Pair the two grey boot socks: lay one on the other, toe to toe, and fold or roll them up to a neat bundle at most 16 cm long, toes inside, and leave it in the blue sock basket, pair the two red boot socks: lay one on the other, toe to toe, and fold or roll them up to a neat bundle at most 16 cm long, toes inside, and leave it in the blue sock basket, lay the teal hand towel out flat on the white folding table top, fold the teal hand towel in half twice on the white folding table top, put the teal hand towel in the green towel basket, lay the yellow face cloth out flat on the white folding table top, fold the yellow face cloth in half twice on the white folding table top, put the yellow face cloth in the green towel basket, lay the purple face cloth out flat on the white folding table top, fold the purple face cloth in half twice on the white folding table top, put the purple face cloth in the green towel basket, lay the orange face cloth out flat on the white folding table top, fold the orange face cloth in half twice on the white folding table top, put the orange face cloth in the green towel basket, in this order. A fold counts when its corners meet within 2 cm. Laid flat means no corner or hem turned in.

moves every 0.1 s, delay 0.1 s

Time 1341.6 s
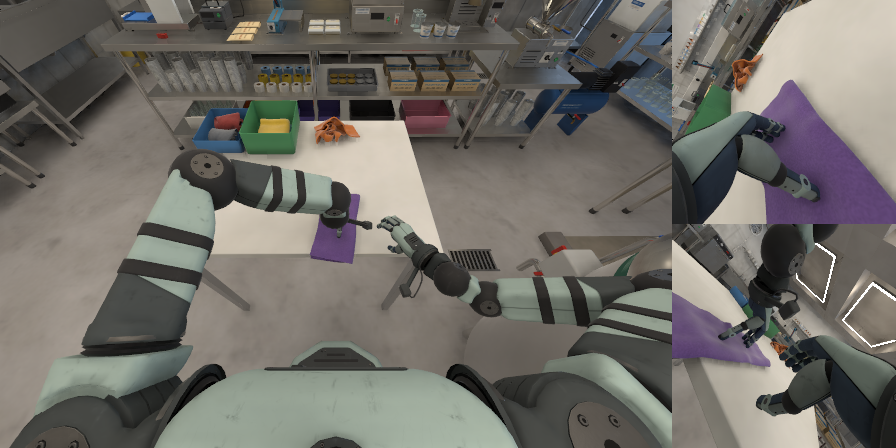C556 R530636333471581552461441570055t512505604i518573605m503574605r489574602e613582273 L497649356500600501501501400081t513509604i518414605m504413605r489414602e446562314 E500556

Lt500500499m499499500
L499501499500499500500t500499500
L499501499500497500500
L499501499500496500500m499500500
L499501499499496500500t501498501
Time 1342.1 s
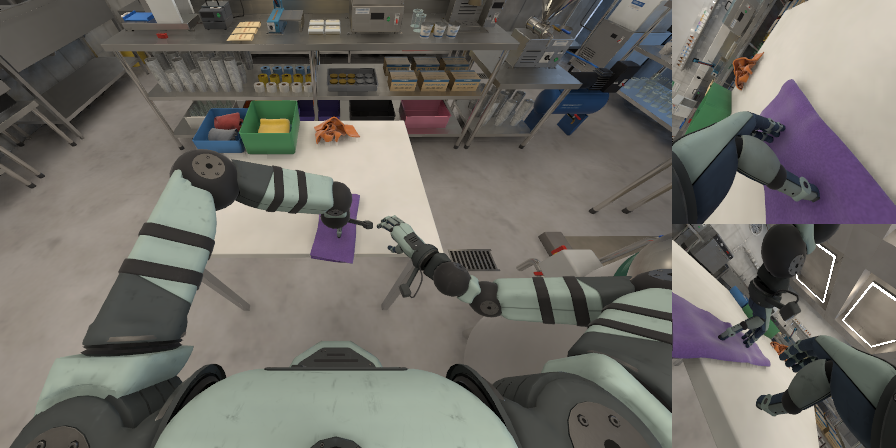C556 R530636333471581552461441570055t512505604i518573605m503574605r489574602e613582273 L497649356500600501503501400081t512509603i517414605m503413605r489414602e447562314 E500556

L499500499499496500500i500498499
L498501499500495500500t501497500i500498498
L499501499500495500500t501497500i501498498m500501500
L499501499500496500500i501498498
L499501499500497500500t501498501i501497498
